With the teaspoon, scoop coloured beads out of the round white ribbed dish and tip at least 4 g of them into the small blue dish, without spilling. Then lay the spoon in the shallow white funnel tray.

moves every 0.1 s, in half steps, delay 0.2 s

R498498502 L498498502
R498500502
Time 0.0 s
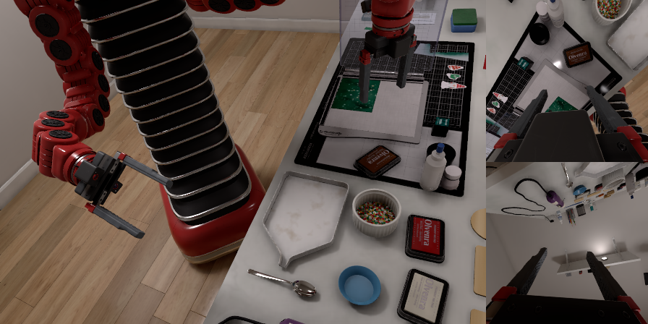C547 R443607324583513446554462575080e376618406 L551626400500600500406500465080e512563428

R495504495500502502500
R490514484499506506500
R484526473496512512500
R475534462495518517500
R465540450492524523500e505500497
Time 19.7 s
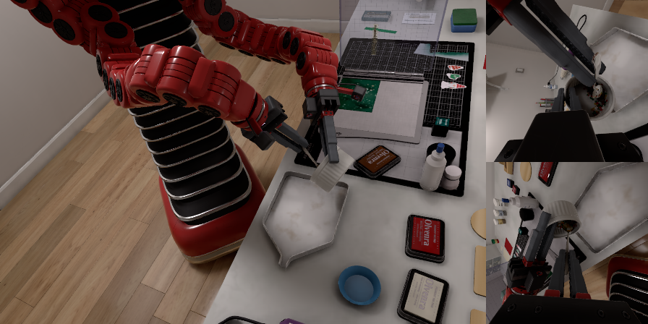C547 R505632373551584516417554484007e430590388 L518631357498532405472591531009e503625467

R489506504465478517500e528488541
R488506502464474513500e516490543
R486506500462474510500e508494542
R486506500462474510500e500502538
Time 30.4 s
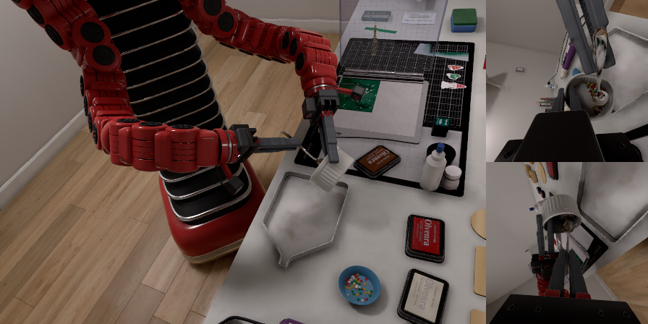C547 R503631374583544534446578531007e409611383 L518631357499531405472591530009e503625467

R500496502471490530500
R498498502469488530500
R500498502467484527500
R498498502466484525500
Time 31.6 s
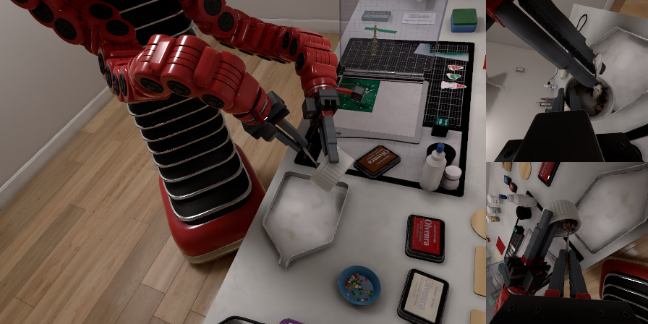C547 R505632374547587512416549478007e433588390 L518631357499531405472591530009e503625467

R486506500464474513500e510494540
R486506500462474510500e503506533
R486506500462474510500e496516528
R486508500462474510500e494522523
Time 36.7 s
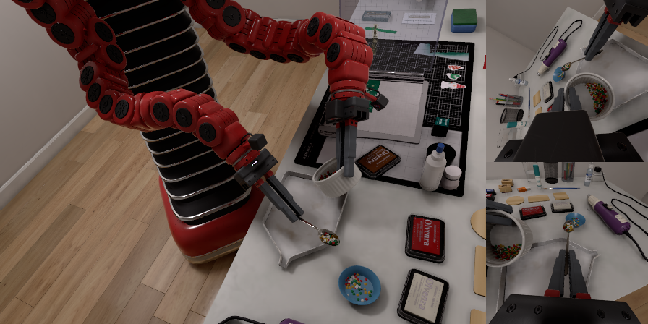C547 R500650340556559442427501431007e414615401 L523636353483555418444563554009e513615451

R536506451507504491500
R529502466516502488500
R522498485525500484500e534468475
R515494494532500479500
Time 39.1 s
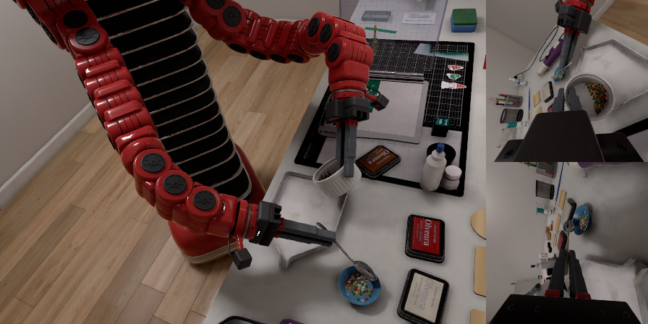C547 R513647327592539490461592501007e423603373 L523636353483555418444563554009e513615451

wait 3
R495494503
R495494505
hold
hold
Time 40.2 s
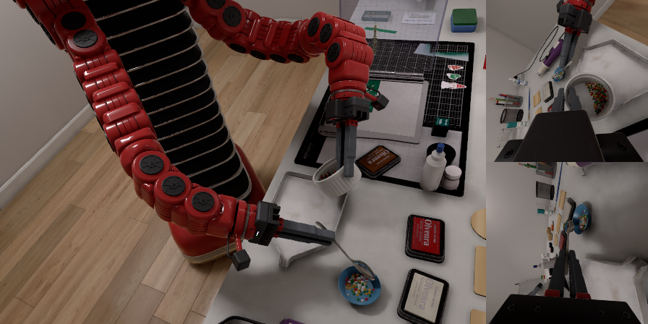C547 R513647327592538490462593504007e422604373 L523636353483555418444563554009e513615451

R493492507496500501500 L496494501498500498500
R490488511491498505500 L493492503495500493500
R485484522480494511500 L491488507490500486500
R477482531475492516500 L488486510485500481500
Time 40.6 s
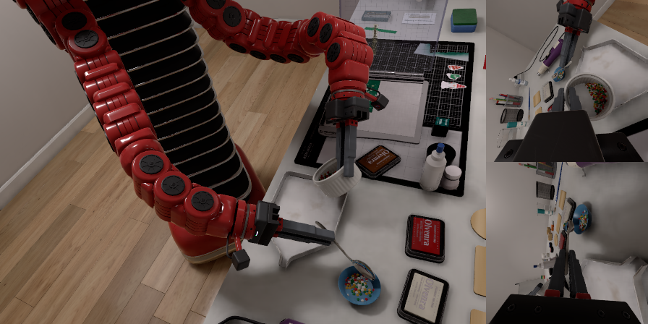C547 R513647327592538490462592503007e421605373 L523636353483555418444563554009e513616451

R467476544475490516500 L486482510481500477500
R456474560483490516500 L484482512477500476500
R443476580496488512500 L484482512478500474500
R435476595507488507500 L484484512478500474500e475520543
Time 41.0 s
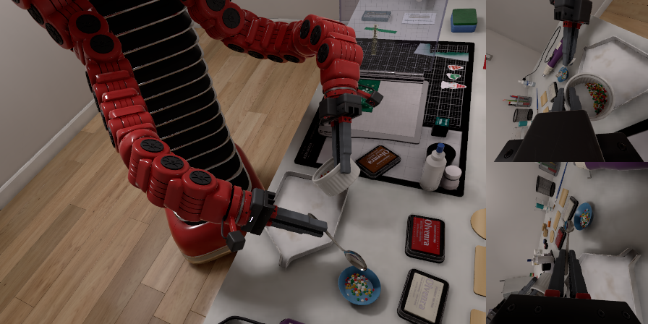C547 R509644331588545487454588490007e418610380 L522634354489550414451573549009e510618456

R427476604516486504500 L484484512478500474500
R427476610519486505500 L484486510481500477500
R426478612523486506500e418510510 L488490510484500483500
R434478611523486506500 L491490507490502488500
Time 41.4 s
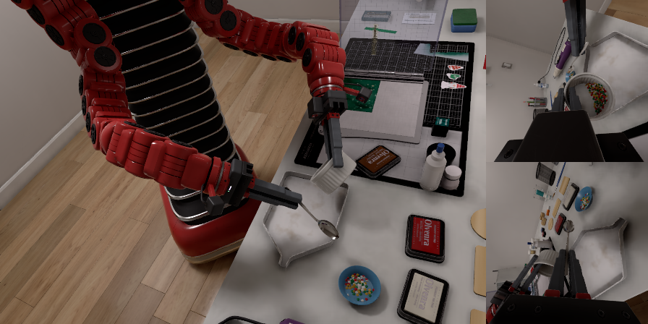C547 R498639347586551492448585487007e403614385 L519632356496539408464585538009e506622463

R454476604521486505500 L495494505495502493500
R483478601521488507500
R518476592521488507500
R544478582521490505500
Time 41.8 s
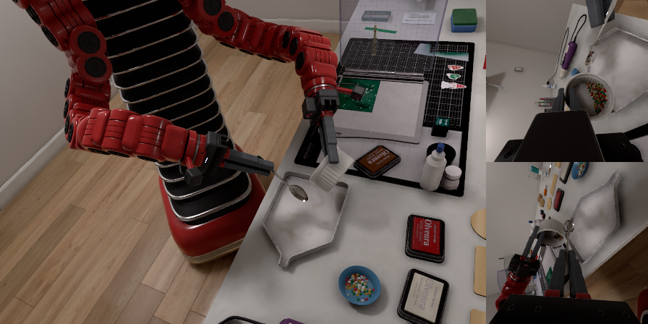C547 R487636366584555504446584494007e389615388 L518631357499532405472591531009e503624467

R556478557524492502500
R552482530529498496500
R543488498535502493500
R536490477540504492500
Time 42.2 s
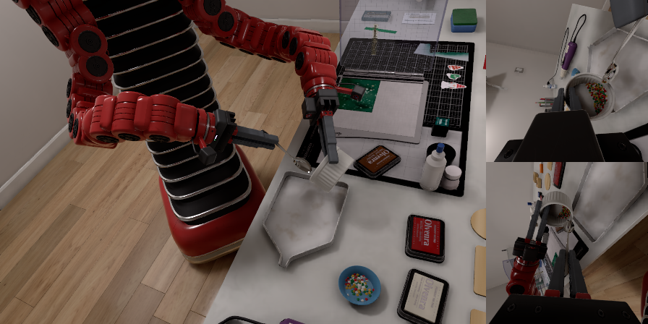C547 R493632380581556516443582501007e395613388 L518631357499532405472591531009e503624467

R532494464541504494500
R530496460539504498500
R526494463527502506500 L498496500498500500500
R520496475514498516500
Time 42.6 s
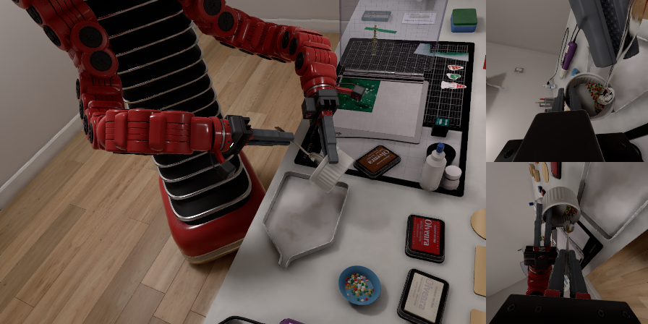C547 R500631378583547529446581522007e404614385 L518631357499532405472591531009e503624467

R512494488494494523500
R507496495480492527500
R504496501469488528500
R500496502467486529500
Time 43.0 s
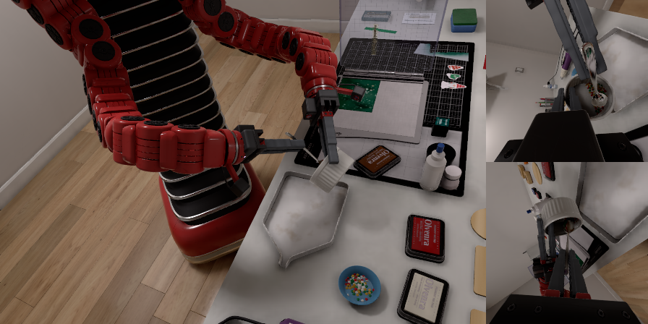C547 R505631373579549536440574530007e414607381 L518631357499532405472591531009e503625467

R499496504467486527500
R497498504466484525500
R495502505464482523500
R495502505462482521500
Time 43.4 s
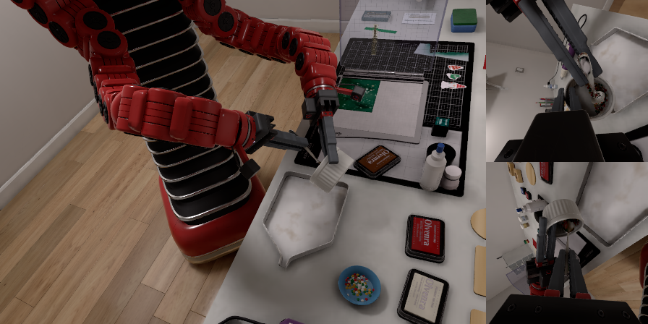C547 R506630373567568530427567512007e422597382 L518631357499532405472591531009e503625467

R495502505462482521500
R495502505462482521500
R495502503462482521500
R493504505462480521500
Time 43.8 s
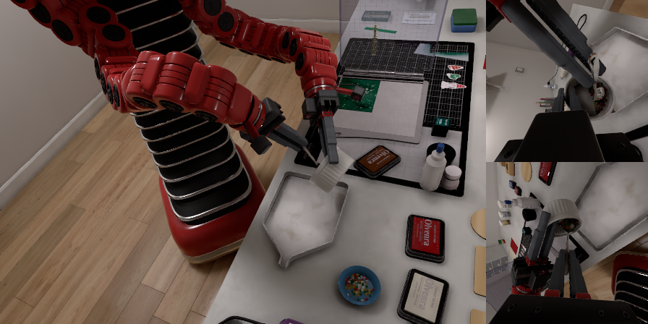C547 R505632374554582520418557489007e429591387 L518631357499532405472591531009e503625467

R489504504463478519500e531480547
R488506502463476515500e519484547
R486506500464474511500e506490543
R486506500462474510500
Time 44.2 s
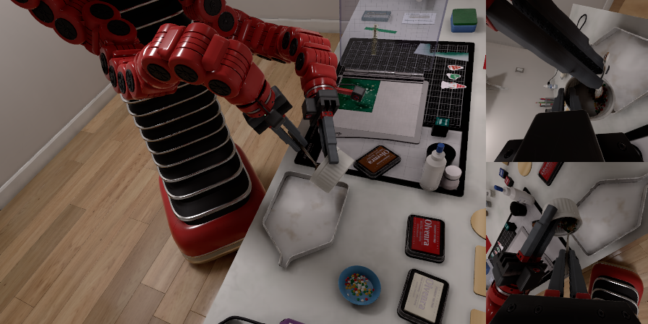C547 R505633375542591506415541467007e436588394 L518631357499532405472591531009e503625467

R484506500462474510500 L498496502
R484510500462474510500
R484512500464474509500
R488510500463474504500 L498496502
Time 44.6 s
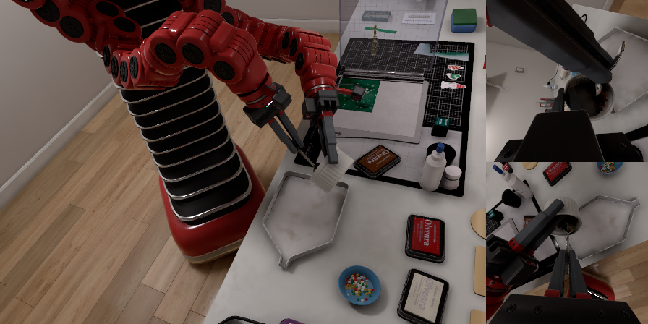C547 R502634374536593490420526446007e436588400 L518631357499532405472591531009e503625467

R486514500464474501500
R488514500462474496500
R488516500465476493500e447548500 Le500500498
R491512503468478487500
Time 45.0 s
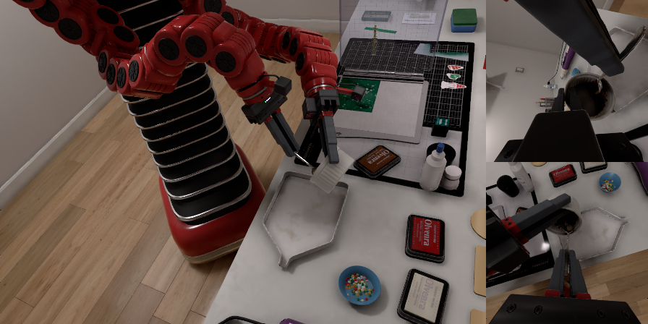C547 R500636374536590474429508430007e431593403 L518631357499532405472591531009e503625467

R493510507478486483500 L500498500503500505500
R498504512487492478500 L502500498509500509500
R495498519494500475500 L507504495516498517500
R488496524496504473500 L509508491521498523500
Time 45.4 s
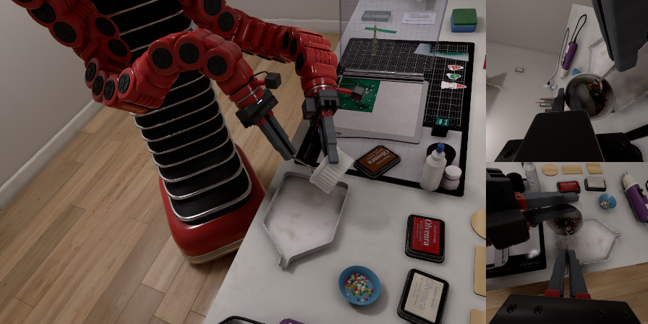C547 R499639374545581462439496421007e422601403 L518631357499532405472591531009e503624467

R479500533494506475500 L514508490524498528500
R470502536489506480500 L514512490526500530500
R466506537486506484500 L514512490526500528500
R465504533486504486500 L512510490524500526500
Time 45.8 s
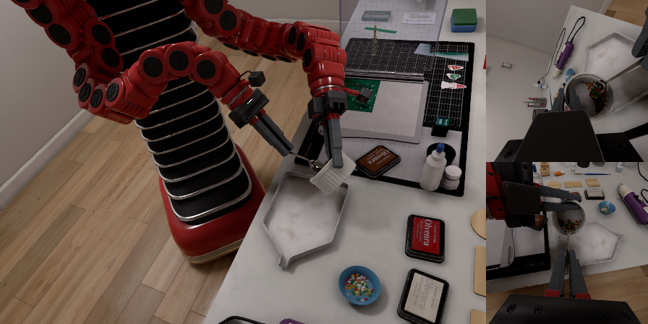C547 R497639378556571457438502422007e412606403 L520633356494542410460582541009e507621461

R471504528489504490500e464530523 L509510493521498521500
R479500519491502493500e479528519 L507504495514498516500
L502502498509498509500
hold
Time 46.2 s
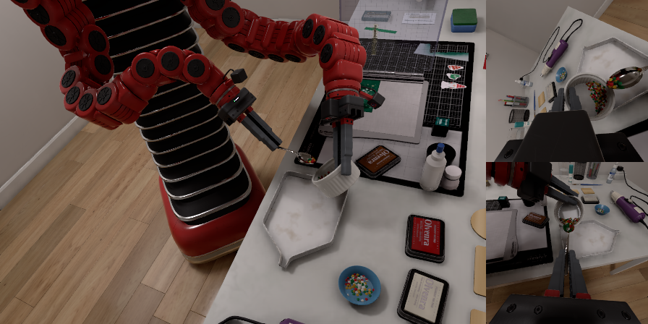C547 R492640384561561450436501423007e403611407 L523635354485553417447567552009e512616453

hold
hold
hold
hold
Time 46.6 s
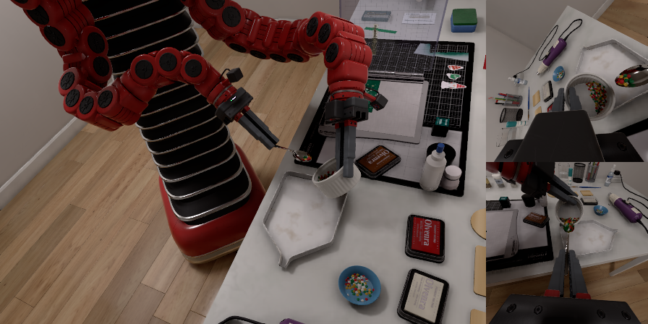C547 R490640385562560449436500423007e402613409 L523636353483556419444562554009e513615451

hold
R498498500
hold
R498498500
R498498500
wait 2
R495500495500502498500
R490500488
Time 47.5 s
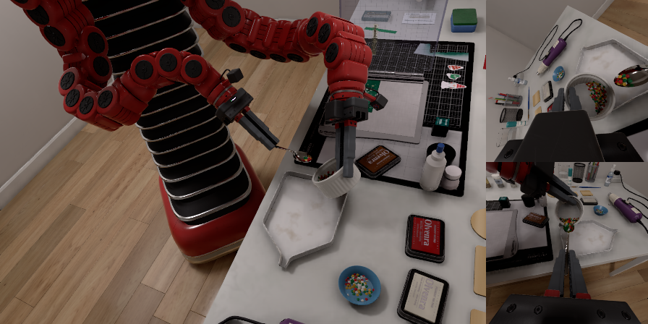C547 R490641385562560449436500423007e402613408 L523636353483556419444562554009e513615451

R480504475500504500500
R473508462498504500500
R467512448498506500500
R469514439e470514485
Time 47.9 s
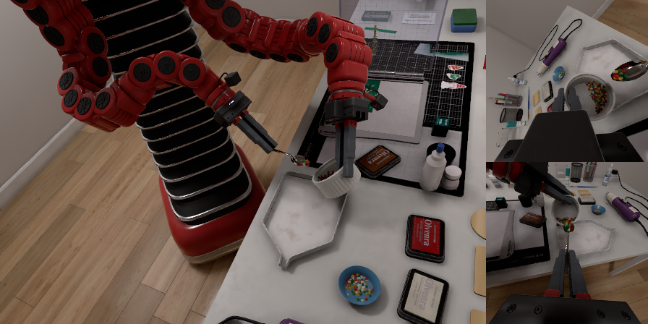C547 R489641382561559448435501424007e401613408 L523636353483556419444562554009e513615451

R480512432500506498500e484520487
R497512429498506498500e502522490
R516514423498506498500e522514485
R530514420498506500500
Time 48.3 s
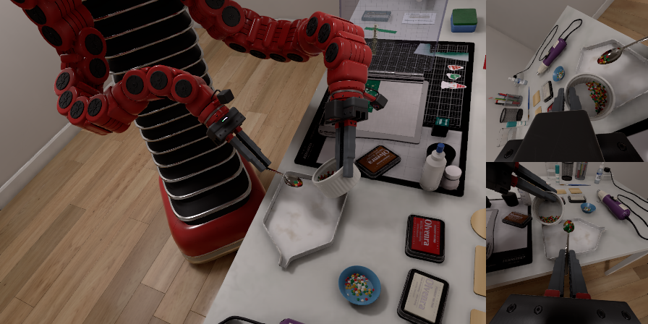C547 R485644371560559446432501427007e396615405 L523636353484556419444562554009e513615451

R541512417498506498500
R543512418498508500500
R545510418496508497500
R547508418496506497500
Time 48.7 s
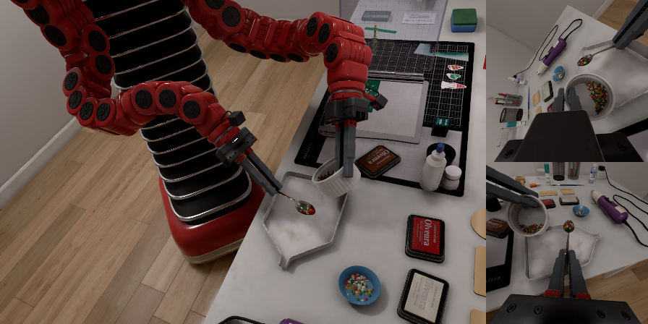C547 R491648356558559444430501429007e401616402 L523636353484556419444562554009e513615451

R547510418496506497500
R547508418496506497500
R542510423498508498500
R541510431503506496500
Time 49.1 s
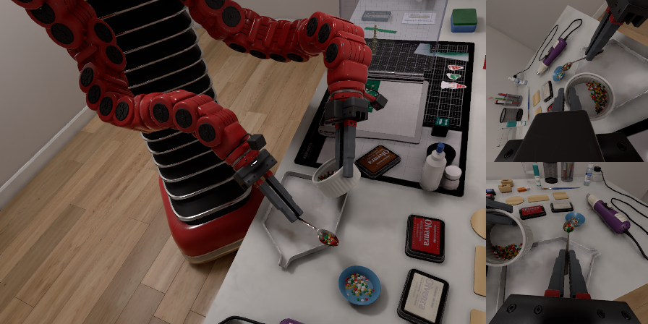C547 R499650340556559441427501432007e414616401 L523636353484556419444562554009e513615451

R534506447509504493500
R530504464516502488500e561462487
R521498483525502484500e538462479
R516496498532500479500e513474470
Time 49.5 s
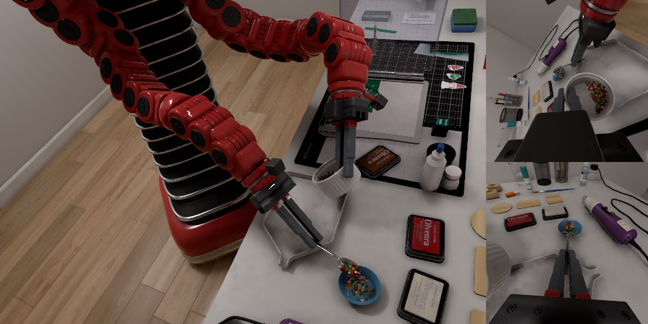C547 R507653327556559442425506434007e429612401 L523636353484556419444562554009e513615451

R514492504534500477500e498486463
R513490506536498475500e491492454
R512488504538500473500e489492454
R511488506538500473500e489492454
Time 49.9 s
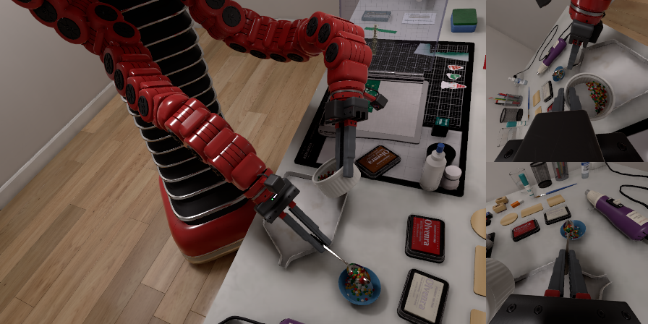C547 R510653326563562453427527438007e433607396 L523636353484556419444562554009e513615451

R509488505538500473500
R505486505538500473500
R503486505538502473500
R502484502538504473500
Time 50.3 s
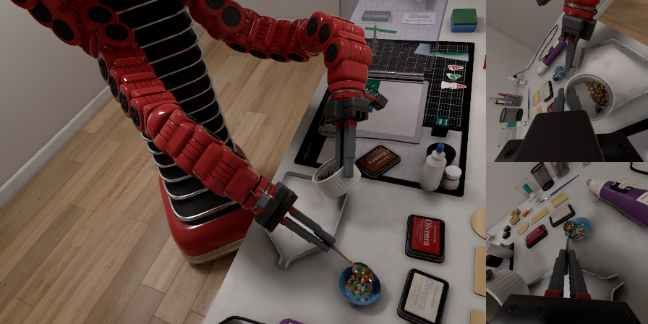C547 R512652327572561467433552447007e431606389 L523636353484556419444562554009e513615451

R498486502538504475500
R495488503538506475500
R494486501536506475500
R496484501536508475500
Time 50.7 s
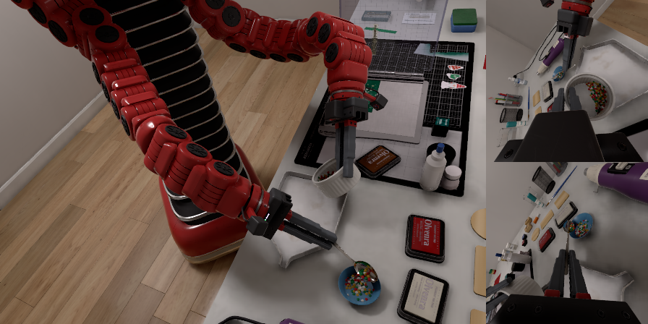C547 R513650327581555479441573464007e428605382 L523636353484556419444562554009e513615451

R496486499536508475500
R498488502536508475500
R496486499534508479500
R494490501529508482500
